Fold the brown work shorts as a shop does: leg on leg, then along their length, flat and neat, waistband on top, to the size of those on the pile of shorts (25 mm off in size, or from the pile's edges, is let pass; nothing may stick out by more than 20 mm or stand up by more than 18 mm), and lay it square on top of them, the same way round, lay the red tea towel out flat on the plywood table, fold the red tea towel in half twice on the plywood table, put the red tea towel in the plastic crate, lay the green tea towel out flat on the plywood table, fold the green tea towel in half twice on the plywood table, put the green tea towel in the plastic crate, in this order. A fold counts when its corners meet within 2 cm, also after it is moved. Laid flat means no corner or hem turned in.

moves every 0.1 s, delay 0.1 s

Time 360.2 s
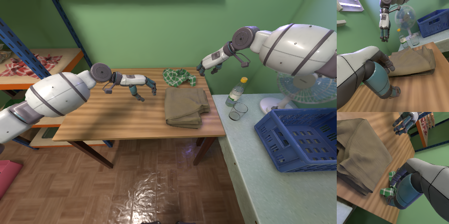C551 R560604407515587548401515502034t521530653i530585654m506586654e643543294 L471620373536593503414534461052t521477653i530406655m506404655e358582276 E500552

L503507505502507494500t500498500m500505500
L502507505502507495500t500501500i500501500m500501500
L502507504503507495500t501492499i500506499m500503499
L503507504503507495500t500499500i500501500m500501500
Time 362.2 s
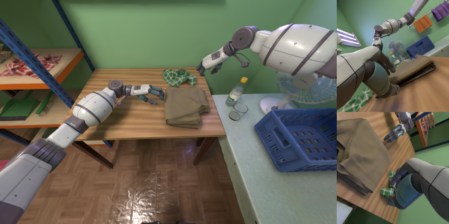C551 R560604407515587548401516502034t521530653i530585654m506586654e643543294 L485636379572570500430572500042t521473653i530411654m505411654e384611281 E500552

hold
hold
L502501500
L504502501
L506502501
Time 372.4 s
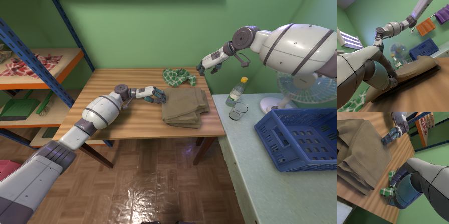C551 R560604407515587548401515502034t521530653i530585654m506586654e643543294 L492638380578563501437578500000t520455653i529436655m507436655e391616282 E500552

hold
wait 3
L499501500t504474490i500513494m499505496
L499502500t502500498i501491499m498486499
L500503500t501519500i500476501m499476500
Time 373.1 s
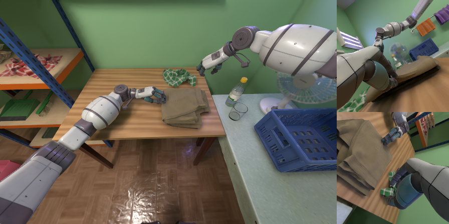C551 R560604407515587548401515502034t521530653i530585654m506586654e643543294 L492639380578563501437578500000t520454653i530434655m506434655e391616281 E500552

L500503500t501526501i500479500m500480500
L499502500t500522501i500479500m500483500
L498502500t500509500i500490500m500492500
L498501500t500501500i500496500
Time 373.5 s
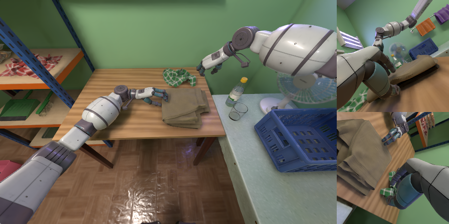C551 R560604407515587548401515502034t521530653i530585654m506586654e643543294 L492640380578563501437578500048t521477653i530408655m506409655e391616281 E500552

L496501500
L494500500
L492500500
L492499500
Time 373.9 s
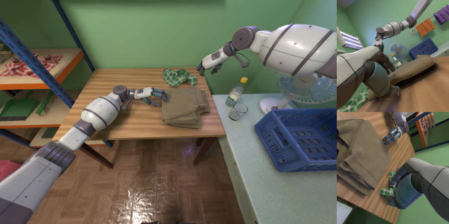C551 R560604407515587548401515502034t521530653i530585654m506586654e643543294 L490640380578563501437578500050t521477653i530407655m506407655e391616281 E500552

hold
L498500499
hold
L500500500
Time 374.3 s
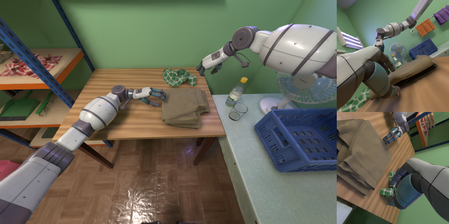C551 R560604407515587548401515502034t521530653i530585654m506586654e643543294 L488640379578563501437578500050t521477653i530407655m506407655e390616280 E500552

R499500500t500498500i500502500m500502500
R492500500498500500500t500495500i500505500m500505500 L497499501
R483499500496500500500t500493500i500507500m500507500 L493499500e495496500
R472499500493501501500t500494500 L489498500
R466499500492501501500 L487497500
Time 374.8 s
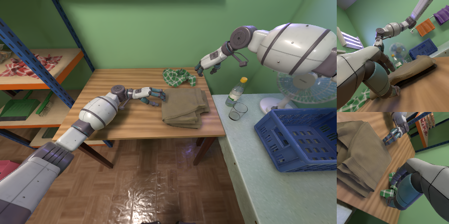C551 R557604407514588545401515502043t521526653i530590654m506590654e641543296 L487639380578563501437578500050t521477653i530407655m506407655e389615280 E500552

R463499500491501501500e475496524 L487497499
R464499500491501501500 L488497498
R464498500491501501500 L489497497
R464500500490501501500 L490497497
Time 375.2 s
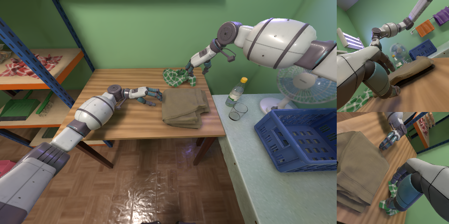C551 R543604407514593534401514501049t521523653i530593654m506593655e632542305 L482639379578563501437578500050t521477653i530407655m506407655e387614279 E500552

R465499501491501501500e471497522 L491498496
R465500500491501500500 L493498495
R466500500492501498500 L496498494
R465501500493501496500 L498498494500500501500
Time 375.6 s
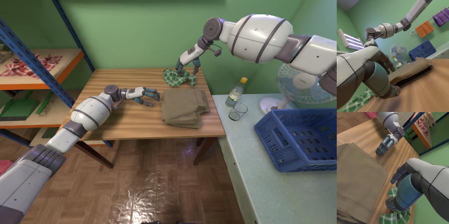C551 R529604406513597521401513501050t521523653i530593654m506593655e620541314 L478638378578563501437578500050t521477653i530407655m506407655e384614277 E500552

R464502500496501492500e464490521 L498499492500500502500
R462503500497501489500e461486520 L498498490500500502500
R462505500498501488500e456486521 L498498488500500502500
R462507500498501488500e452489520 L498497487500500502500
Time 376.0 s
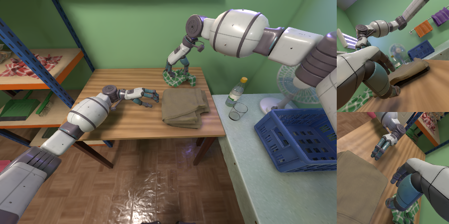C551 R514605405523596514403523501050t521523653i530593654m506593655e605538322 L477637374576564501436576499050t521477653i530407655m506407655e381613274 E500552

R463510500498501488500e449492519 L498498486500500502500
R464513500497501488500e448495516 L499499485500501502500
R465514500497501488500 L498500486500501502500
R466514500498501488500 L498499486500500502500e488495491
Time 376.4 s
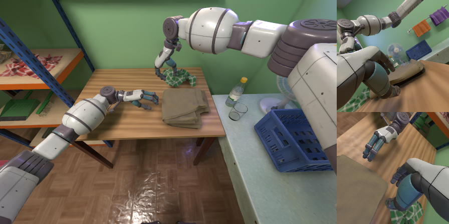C551 R500609405539592509408539501050t521523653i530593654m506593655e585535330 L476636369574567501433574500050t521477653i530407655m506407655e376612271 E500552

R469516499498501488500 L499499486500500502500e487495490
R472517498498501488500 L498499486500500502500
R475518497498501489500 L500500487
R478520497499501490500 L500499489500500501500
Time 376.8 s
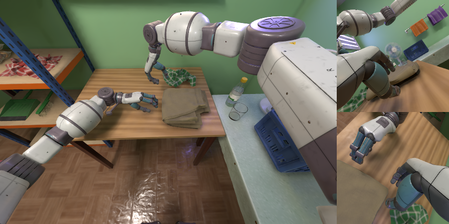C551 R488615405554584505416554501050t521523653i530593654m506593655e563536333 L476636363572569501431572500050t521477653i530407655m506407655e372610267 E500552

R481525496499501490500 L502500489
R482530496498501491500 L504501489
R484532496498500492500 L505502490
R487531496499500493500e469530494 L505501492
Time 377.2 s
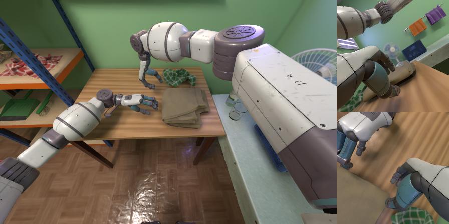C551 R480624403565576502424565500050t521523653i530593654m506593655e545541333 L476636358572570501430572500050t521477653i530407655m506407655e369610263 E500552

R491525497500500494500e477531494 L504501494
R495520497500500496500e484526495 L503501495
R498510499500500498500e491513497
L501500499
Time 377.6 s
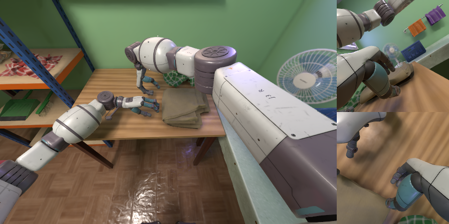C551 R477634402571570500430571500050t521523653i530593654m506593655e534552331 L478636356572570501430572500050t521477653i530407655m506407655e369611261 E500552

R500500500
hold
hold
R502501500 L501501501
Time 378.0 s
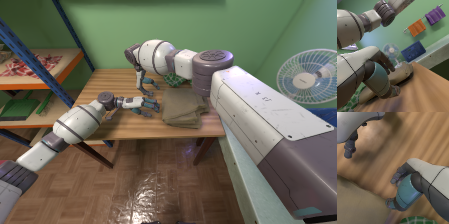C551 R477636402572570500430572500050t521523653i530593654m506593655e534554330 L478637355572570501430572500050t521477653i530407655m506407655e369611261 E500552

R504503500e504506500 L503502501
R505504500e505508500 L505503500
R505504500e505507500 L505503500
R505504499e505505501 L505503500
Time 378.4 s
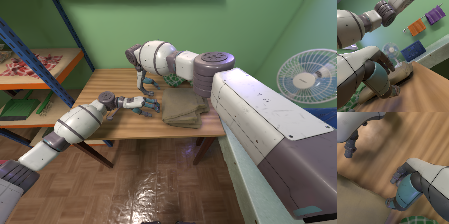C551 R478636402572570501430572500050t521523653i530593654m506593655e535556330 L479637356572570501430572500050t521477653i530407655m506407655e370612262 E500552

R505504499e505504501 L504503500
R505504499e505504501 L505503500
R505503500e504504501 L505503500
R505503500 L505502500
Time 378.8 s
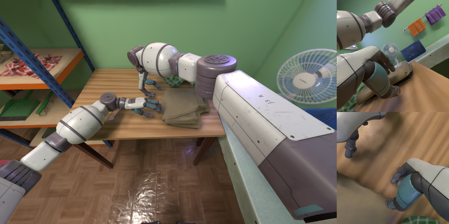C551 R480638401572570500430572500050t521523653i530593654m506593655e537557330 L481638356572570501430572500050t521477653i530407655m506407655e371613262 E500552

R505503500 L505502500
R506503500 L505502500
R506503500 L505502500
R506503500 L505502500
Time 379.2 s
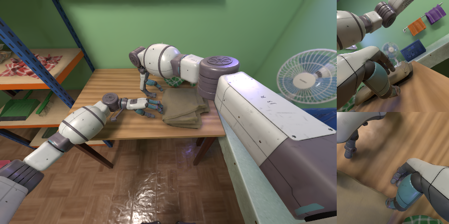C551 R482639401572570501430572500050t521523653i530593654m506593655e540558331 L483639356572570501430572500050t521477653i530407655m506407655e372613263 E500552

R505502500 L506502500
R505502500 L506502500
R506502500 L505502501e502500503
R506502499 L505501501e502499503
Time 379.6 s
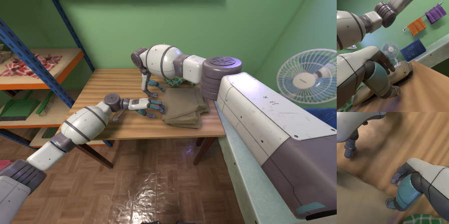C551 R484640401572570501430572500050t521523653i530593654m506593655e542559331 L486640356572570501430572500050t521477653i530407655m506407655e373614263 E500552

R507501500 L506501501e502500503
R506501500 L507501500
R506501500 L506502500
R505500500 L506500500
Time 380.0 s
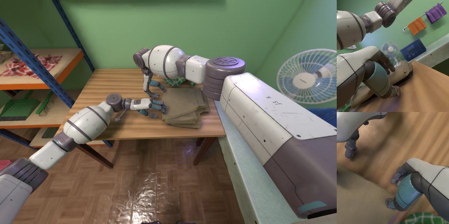C551 R486641401572570501430572500050t521523653i530593654m506593655e545559331 L488641356572570501430572500050t521477653i530407655m506407655e374615264 E500552

R506501500 L506501500
R506501500 L506500500
R507501500 L505500500
R506501501 L506500500
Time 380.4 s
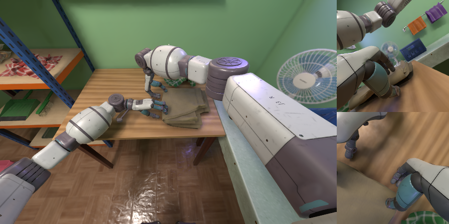C551 R489641401572570501430572500050t521523653i530593654m506593655e547559331 L491641356572570501430572500050t521477653i530407655m506407655e375615265 E500552

R506501501 L506501500
R506500500 L506501501
R506500500 L506500501
R506500500 L507500500
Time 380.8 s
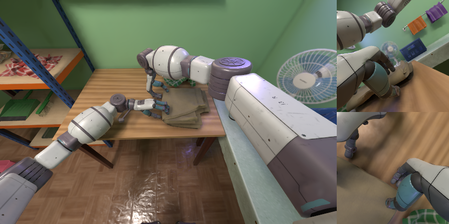C551 R492641401572570501430572500050t521523653i530593654m506593655e550559331 L493641356572570501430572500050t521477653i530407655m506407655e377616266 E500552

R505500501 L505500500
hold
R501500500
L500500500
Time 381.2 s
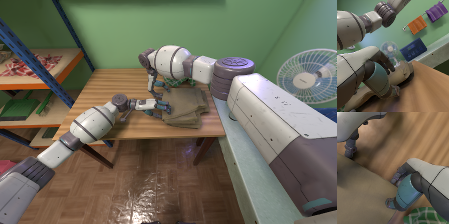C551 R493641402572570500430572500050t521523653i530593654m506593655e551559331 L495641356572570501430572500050t521477653i530407655m506407655e378616266 E500552

hold
Rt500503500i500498500m500497500 Lt500496500i500502500m500503500
Rt500506500i500496500m500495500 Lt500493500i500505500m500505500
Ri500496500m500495500 Li500505500m500506500
Rt500504500i500496500m500495500 Lt500495500i500505500m500506500
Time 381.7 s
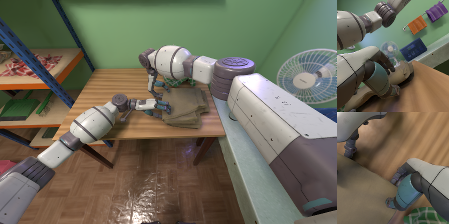C551 R494641402572570501430572500045t521526653i530591654m506590655e551559331 L495641356572570501430572500044t522474653i530409655m506410655e378616266 E500552

Rt500503500i500496500m500495500 Lt500496500i500505500m500506500
Rt500503500i500496500m500495500 Lt500496500i500505500m500506500
Rt500504500i500496500m500495500 Lt500496500i500505500m500506500
Rt500504500i500496500m500495500 Lt500495500i500505500m500506500
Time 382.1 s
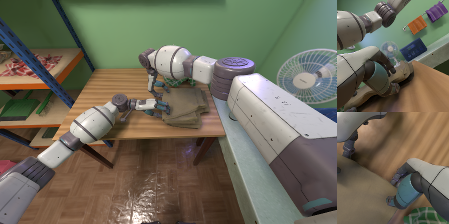C551 R494641402572570501430572500034t521530653i530586654m506584655e551559331 L495641356572570501430572500031t522468653i530416655m506417655e378616266 E500552

Rt500504500i500496500m500495500 Lt500495500i500505500m500506500
Rt500504500i500496500m500495500 Lt500495500i500505500m500506500
Rt500504500i500496500m500494500 Lt500495500i500506500m500506500
Rt500504500i500495500m500494500 Lt500494500i500506500m500507500
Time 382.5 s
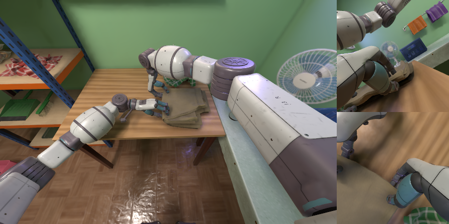C551 R494641402572570501430572500025t522534653i529581654m506578655e551559331 L495641356572570501430572500020t522463654i530421655m506424655e378616266 E500552

Rt500505500i500495500m500494500 Lt500494500i500507500m500507499
Rt500505500i500495500m500494499 Lt500492499i500508499m500508498
Rt500506500i500495500m500493499 Lt500497499i500509499m500508498
Rt500507499i500494500m500493499 Li500507499m500503499
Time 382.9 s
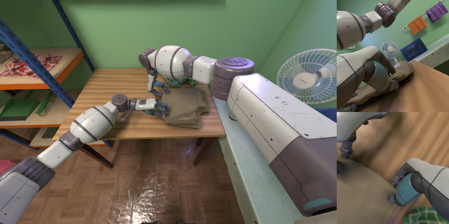C551 R494641402572570501430572500016t522537654i529576655m506572655e551559331 L495641356572570501430572500013t521461655i530426656m506429656e378616266 E500552

Rt500503499i500494499m500494499 Lt501485496i500509497m501505497
Ri500492499m500498499 Lt503470490i499516493m501509495
Ri500492499 Lt505459484i499523489m501513493
Lt504462484i499523489
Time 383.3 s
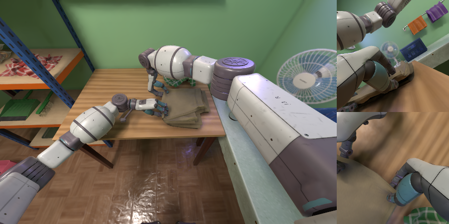C551 R494641402572570501430572500013t522537654i530572655m505569655e551559331 L495641356572570501430572500006t521458654i530431655m506432655e378616266 E500552

Ri500493499
Ri500494499 Lm501513494
Ri500494499
Rt500513497i500493497m501495498
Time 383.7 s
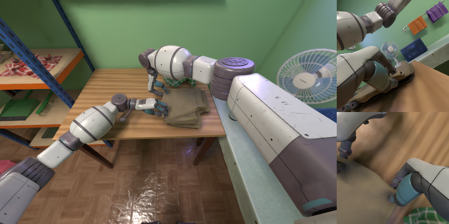C551 R494641402572570501430572500010t522537654i530566655m505569655e551559331 L495641356572569501431572500004t521455653i532432655m506431655e378616266 E500552

Rt502527492i499485493m501490496
Rt504539485i499478489m501487494
Rt504538484i499477489m501488494 Lm500514493
Ri499476488
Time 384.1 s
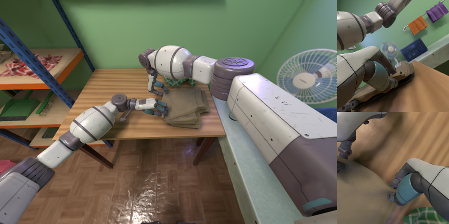C551 R494641402572570501430572500004t522540653i529564654m506565654e551559331 L495641357572569501431572500004t521455653i532432655m507431655e378616266 E500552

hold
Rt504537484i499475488m500489494
R501500501t503538484 L502502499
Rm501488494 L502501499
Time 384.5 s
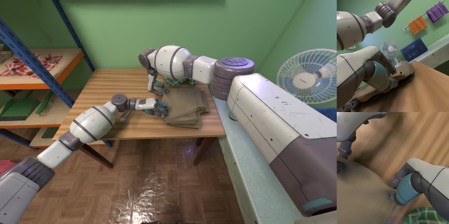C551 R494641402572570501430572500003t522541653i530565655m505565654e551559331 L495641357572569501431572500004t521455653i532432655m507431655e378616266 E500552

R502499500i499474488 L503501500t505464484
R502499500
R502499501 L503501499
R502500501 L502501499
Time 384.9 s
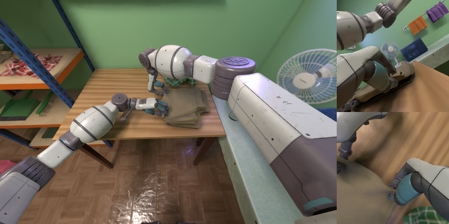C551 R494640402572570501430572500003t522541653i530564655m507564653e552559331 L495640357572569501431572500003t521455653i533432654m507431655e378616267 E500552

Ri498474488 L503501499
R502499500
Rt504539484 L503501499
R502499501m500488495
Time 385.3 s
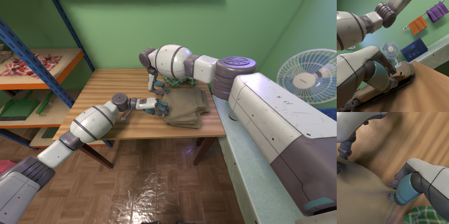C551 R494640402572570501430572500003t522540654i530563655m507564653e553559331 L496640357572570501430572500003t521455653i533432654m507431655e378616267 E500552

R502500501 L503501499
R502499501i498474488 L503500499
R502499500t504541483
Rm500488494
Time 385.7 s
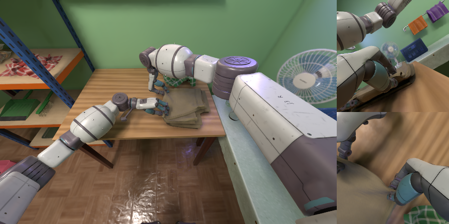C551 R495639402572570500430572500003t522539654i530562655m506562654e553559331 L496639356572570501430572500003t521455653i533432654m507431655e378616267 E500552

Ri498474488
hold
Rt505543483
hold
Rm503490495
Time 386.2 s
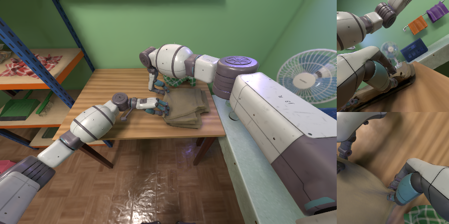C551 R495639402572570500430572500002t522538654i530561654m504560653e553559331 L496639356572570501430572500003t521455653i533432654m507431655e378616267 E500552

Rt504544482
hold
Rm502489494
hold
R501499501 L502500499e499498502
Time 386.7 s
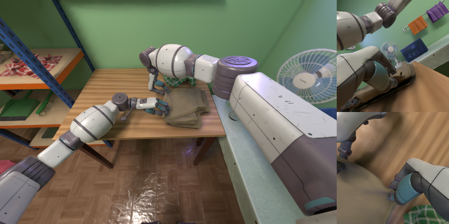C551 R495639402572570501430572500002t522539654i531561655m506561654e553559331 L496639356572570501430572500003t521455653i533432654m507431655e378616267 E500552

R502492501 L502493499e497496503
R505484502e504488502 L503485499499501499500e496494504
R507475503 L505477498
R510470503 L509472498
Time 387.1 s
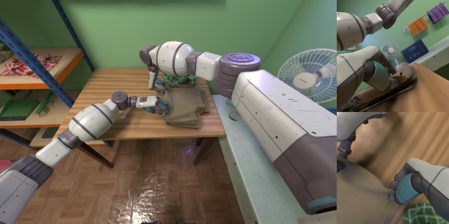C551 R496635402572569501431572500002t522539654i531562655m506561654e554557332 L497635356572569500431572500003t521455653i533432654m507431655e377615268 E500552

R514470502 L513471498
R518471503 L516472499t505464484
R521473503 L520473499e502491514
R522473502499500499500 L523473500
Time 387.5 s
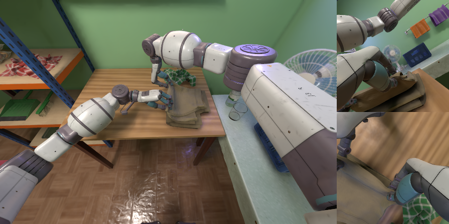C551 R502624403572570501430572500002t522539654i531562655m506561654e561551332 L502624356572569500431572500003t521455653i533432654m507431655e376612271 E500552

R524473501e520482500 L525474500
R524473501 L525474499
R524473501 L525473499
R523473501 L524474500
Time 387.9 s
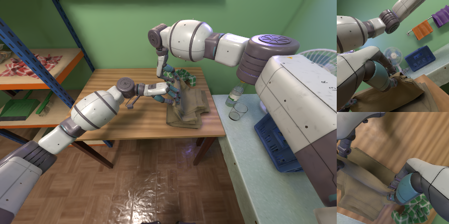C551 R511613403572569500431572499002t522539654i531562655m506561654e570544332 L512613357572569500431572500003t521455653i533432654m507431655e379609278 E500552

R523474501 L524474500
R524474502 L523475500e508490518
R523474502 L523474500
R523474502 L524475500
